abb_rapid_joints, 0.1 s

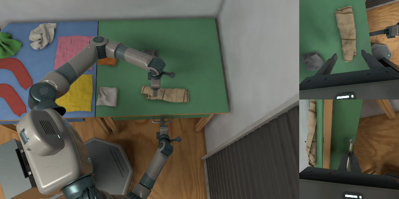R joints 14 14 -34 89 51 -50 47, 583 30 727, 35 71 -62, -26 -56 -79, 12. L joints 63 34 -64 100 69 -102 27, 612 188 943, 0 -1 -100, -52 -85 0, 100. Torso joints 785. Base. Camera 298 -313 2357, 16 30 -94, 88 -47 1
T_ROB_R: MoveAbsJ [14.2,13.9,-33.8,89.1,51.4,-50.5,46.9], vmax, fine, tool0;
T_ROB_R: g_MoveTo 11.7;
T_ROB_L: MoveAbsJ [62.6,34.0,-64.2,99.8,68.9,-102.2,26.9], vmax, fine, tool0;
T_ROB_L: g_MoveTo 99.8;
Set_torso [785.2];
Set_base [0.0,0.0,0.0];

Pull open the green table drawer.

T_ROB_R: MoveAbsJ [13.3,15.3,-33.3,90.5,52.3,-50.6,46.8], vmax, fine, tool0;
T_ROB_R: g_MoveTo 5.9;
T_ROB_L: MoveAbsJ [62.7,34.0,-64.2,100.1,68.9,-102.3,27.1], vmax, fine, tool0;
Set_base [0.2,0.2,0.0];
